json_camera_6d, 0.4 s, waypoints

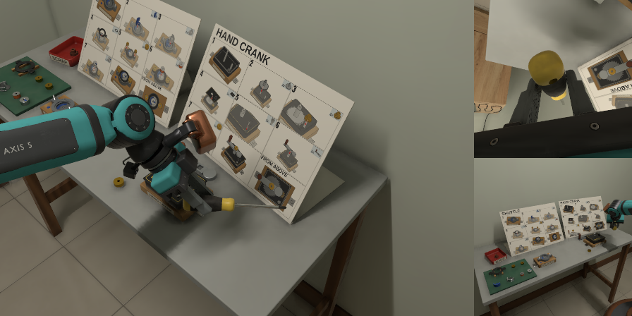R -63 84 878, 59 65 47, 3 -60 80, 33. Base. Camera 1602, 0 -71 -71
{"arm": {"position": [-0.063, 0.084, 0.878], "rotation": [-0.803, 0.459, 0.380, 0.034, -0.601, 0.799], "gripper": 0.033}, "base": [0.000, 0.000, 0.000]}

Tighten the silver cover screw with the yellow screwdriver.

{"arm": {"position": [-0.077, 0.042, 0.857], "rotation": [-0.630, 0.766, -0.131, -0.448, -0.220, 0.867], "gripper": 0.000}, "base": [0.000, 0.001, 0.000]}
